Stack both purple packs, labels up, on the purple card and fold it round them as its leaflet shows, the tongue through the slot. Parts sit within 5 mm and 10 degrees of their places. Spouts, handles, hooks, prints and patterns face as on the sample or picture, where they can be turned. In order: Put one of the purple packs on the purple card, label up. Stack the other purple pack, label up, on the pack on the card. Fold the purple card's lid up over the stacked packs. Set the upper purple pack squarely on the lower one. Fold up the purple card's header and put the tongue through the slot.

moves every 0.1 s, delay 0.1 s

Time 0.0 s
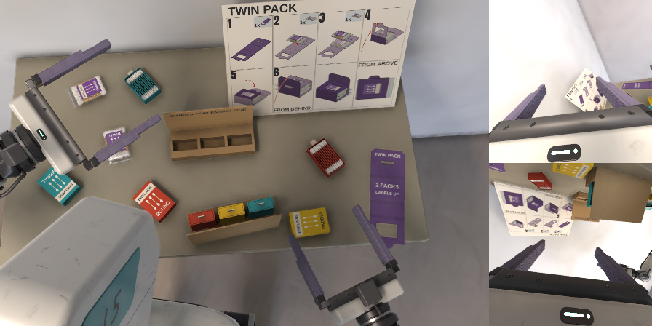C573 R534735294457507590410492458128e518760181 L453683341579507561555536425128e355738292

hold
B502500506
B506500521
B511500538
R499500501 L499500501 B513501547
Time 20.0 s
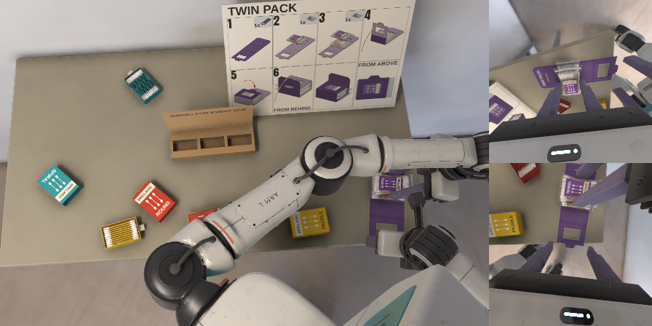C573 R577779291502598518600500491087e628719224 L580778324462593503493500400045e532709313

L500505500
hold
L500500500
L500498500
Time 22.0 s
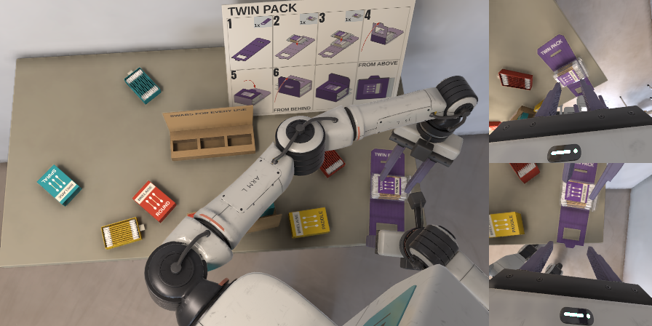C573 R577779291502598518600500491087e628719224 L581772323484592464591500458049e520710324

L500500501500480501500
L501500500500486500497
L500500500500493500500
hold
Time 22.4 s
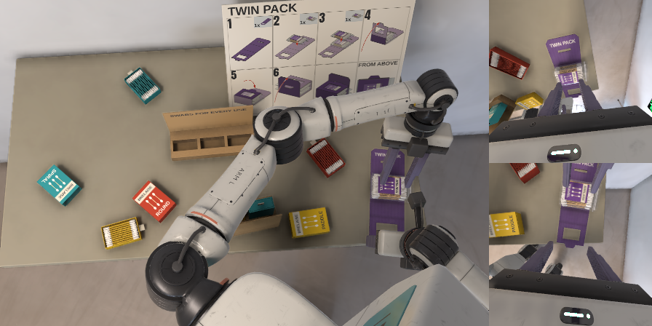C573 R577779291502598517600500491087e628719224 L581772324495592460599500488043e512713330

L500500501
hold
L500500500
R500501500 L500500498
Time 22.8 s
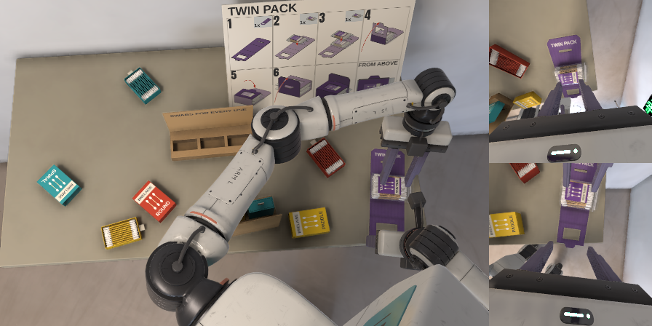C573 R577779291502598517600500491087e628719224 L581772324496592460599500490043e512713330

R500504501497500500500 L499503491502500500500e494507501
R499508502494500500500 L498506482505499499500e489511504
R499511503492500501500 L497511473508499499500e486513504
R500513502491500501500 L497515469509499499500
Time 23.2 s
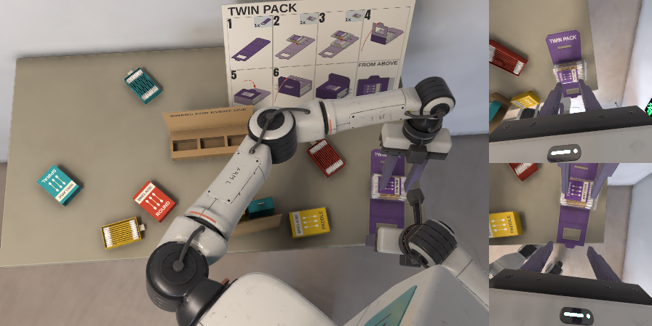C573 R577781291502599513600500491087e626719226 L580774320496593463600500490043e509716331

R500513502492500501500 L498523478506500499500
R500511502494500501496 L499528492
R500510501496500500500 L499524499500500500500
R500508500 L500515499
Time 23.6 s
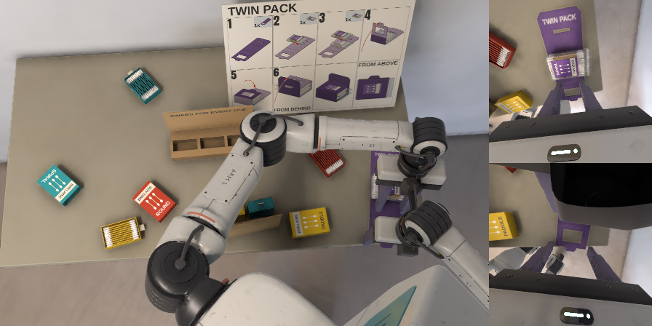C573 R577787292500600500600500491087e622720232 L579784311498596472600500491043e506723330

R500504500 L500506500
R502503500500500500496
hold
R501503500500500500496
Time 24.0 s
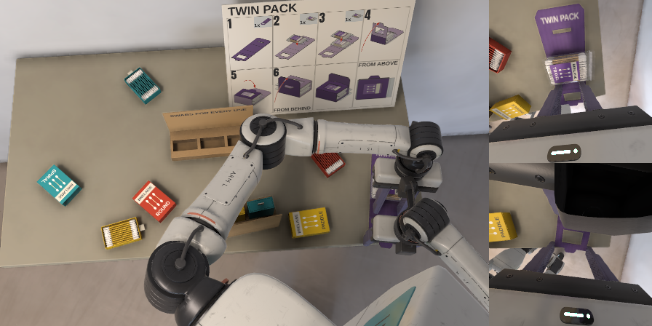C573 R577788292500600500600500491080e622721232 L579786311498596472600500491043e506723330

hold
R501503500500500500496
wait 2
R501499500501500500500
R501495500502500499500
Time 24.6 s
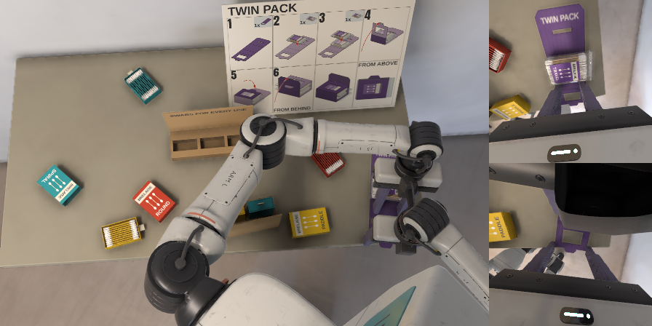C573 R577788292500600500600500491079e622721232 L579786311498596472600500491043e506723330

R500489502505500499500
R500485504509500499500
R501483507513500499500
R501482511515500499500
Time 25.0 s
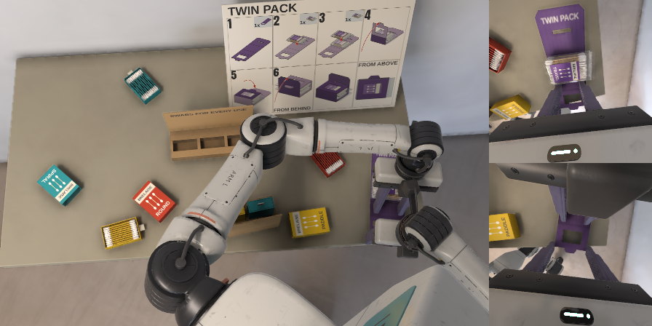C573 R577783293501600509600500491080e624719229 L579786311498596472600500491043e506723330

R501482516517500498500
R502483521517500498500
R502485524516499499500e504504491
R502488525515499499500
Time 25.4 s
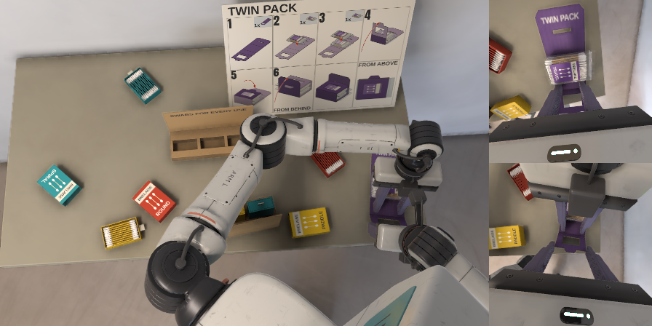C573 R578776299503595532600500490080e628718224 L579786311498596473600500491043e506723330

R502494523514500499500
R501498521511500499500
R501501515507500499500
R500502510504500499500 L500502498
